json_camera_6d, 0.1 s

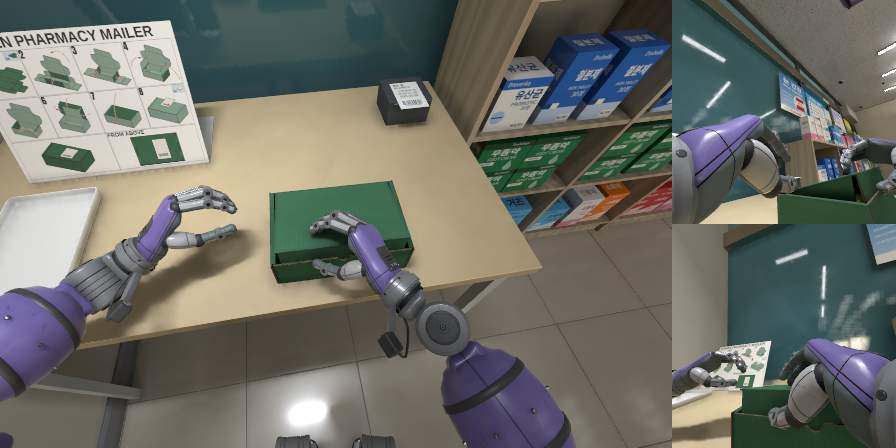R -29 38 497, -81 -1 59, -5 -100 -8, 43, tips 15 18 125, 21 76 125, 4 76 126, -12 80 122. L -185 -9 506, 88 -8 47, -13 91 40, 22, tips 15 -29 125, 21 -65 125, 4 -66 126, -12 -66 121. Base. Head 0 56. Camera 541, 0 -56 -83
{"right": {"position": [-0.029, 0.038, 0.497], "rotation": [-0.584, 0.089, -0.807, -0.045, -0.996, -0.077], "gripper": 0.043, "thumb": [0.015, 0.018, 0.125], "index": [0.021, 0.076, 0.125], "middle": [0.004, 0.076, 0.126], "ring": [-0.012, 0.080, 0.122]}, "left": {"position": [-0.185, -0.009, 0.506], "rotation": [0.463, 0.410, -0.786, -0.128, 0.908, 0.399], "gripper": 0.022, "thumb": [0.015, -0.029, 0.125], "index": [0.021, -0.065, 0.125], "middle": [0.004, -0.066, 0.126], "ring": [-0.012, -0.066, 0.121]}, "base": [0.000, 0.000, 0.000], "head": [0.003, 0.979]}

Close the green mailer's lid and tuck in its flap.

{"right": {"position": [-0.028, 0.051, 0.511], "rotation": [-0.585, 0.083, -0.807, -0.043, -0.997, -0.072], "gripper": 0.044, "thumb": [0.015, 0.017, 0.125], "index": [0.021, 0.076, 0.125], "middle": [0.004, 0.077, 0.126], "ring": [-0.012, 0.075, 0.121]}, "left": {"position": [-0.184, -0.009, 0.505], "rotation": [0.463, 0.411, -0.785, -0.128, 0.908, 0.399], "gripper": 0.022, "thumb": [0.015, -0.029, 0.125], "index": [0.021, -0.065, 0.126], "middle": [0.004, -0.066, 0.126], "ring": [-0.012, -0.066, 0.121]}, "base": [0.000, 0.000, 0.000], "head": [0.004, 0.978]}
